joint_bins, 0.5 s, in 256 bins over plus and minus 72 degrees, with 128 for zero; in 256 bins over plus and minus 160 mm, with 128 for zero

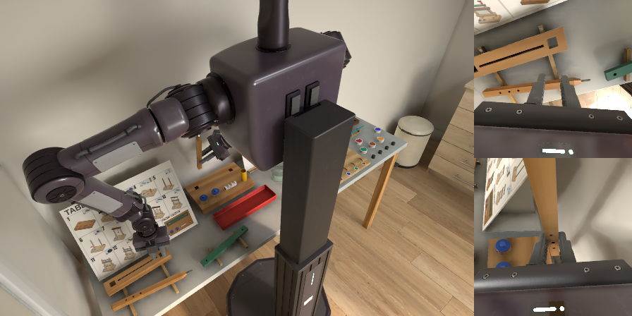R joints 48 34 -104 91 5 -6 -154, 442 66 960, 36 77 -53, 91 -17 38, 17. L joints 51 84 -120 109 -22 -21 79, 189 401 875, 0 0 -100, -38 -92 0, 24. Torso joints 945. Base. Camera -462 451 1797, 64 -40 -66, -58 -81 -7

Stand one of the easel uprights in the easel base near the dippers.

130 117 130 108 113 147 141 0 128 128 128 128 128 128 128 56 128 128 128 128
